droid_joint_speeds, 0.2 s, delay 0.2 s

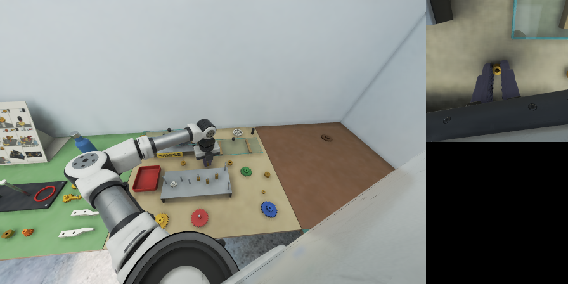R joints -31 90 96 115 93 84 104, 641 -196 13, 0 0 -100, -13 -99 0, 13. Torso joints 559. Base. Camera 243 -35 593, 64 -31 -71, -43 -90 0

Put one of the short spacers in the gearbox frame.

[-0.32, 0.25, -0.38, 0.36, -0.39, 0.20, -0.05, 1.00, 0.000, 0.000, 0.000, 0.00]
